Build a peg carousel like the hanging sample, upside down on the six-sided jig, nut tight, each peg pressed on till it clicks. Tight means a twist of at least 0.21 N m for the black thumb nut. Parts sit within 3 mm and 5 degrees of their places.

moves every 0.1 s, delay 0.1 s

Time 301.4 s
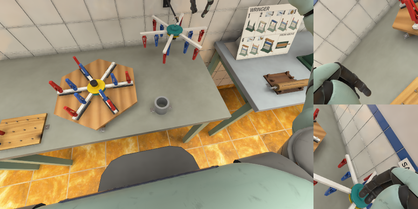C562 R539560379500600500429500570026t513520605i518559605m503559605e601540310 L341613296500600502519502402013t512478604i513443606m505463562e370569204

L466520484499500500500
L477518489
L488513494499500501500
L496506497
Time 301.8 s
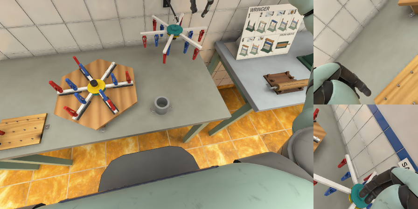C562 R539560378500600500429500570026t513520605i518559605m503559605e601540310 L328621290501600501519501402013t512478604i513443606m505463562e371573206

L500501499
hold
hold
hold
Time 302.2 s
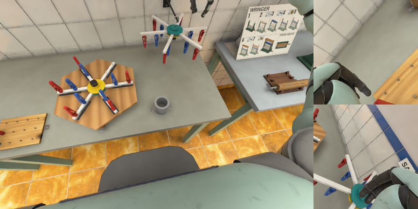C562 R539560378500600500429500570026t513520605i518559605m503559605e601540310 L327623290500600500519500402013t512478604i513443606m505463562e371575207

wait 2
L502497500
hold
L502498499
hold
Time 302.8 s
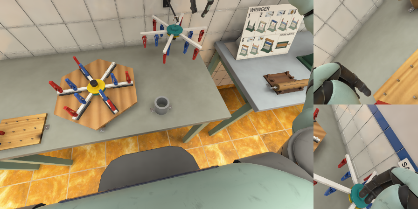C562 R539560378500600500429500570026t513520605i518559605m503559605e601540310 L327623290500600500519500402013t512478604i513443606m505463562e371574207

hold
L501507499
L501515499
L501515499
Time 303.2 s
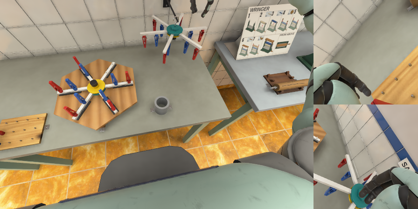C562 R539560378500600500429500570026t513520605i518559605m503559605e601540310 L327627290500600500519500402013t512478604i513443606m505463562e372577207

L501512499
L501506499
hold
hold
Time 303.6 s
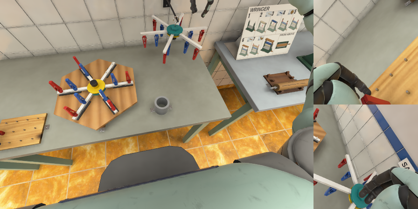C562 R539560378500600500429500570026t513520605i518559605m503559605e601540310 L327630290500600500519500402013t512478604i513443606m505463562e373579208

Lt500497500i500504500
L501498499t500495500i500506500
L501498499500501500500i500506500
Lt500496500i501506500
Lt500496500i501506500
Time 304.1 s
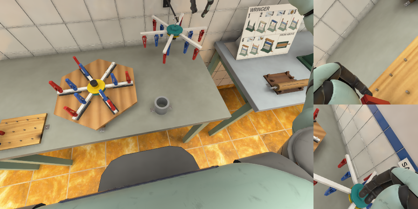C562 R539560378500600500429500570026t513520605i518559605m503559605e601540310 L327630290500600500518500402005t513474604i513449606m505463562e372579208

Lt500496500i501506500
Lt500498499i500504498
Lt501493497i501509496m500500499
Lt501487495i502513494m500500497
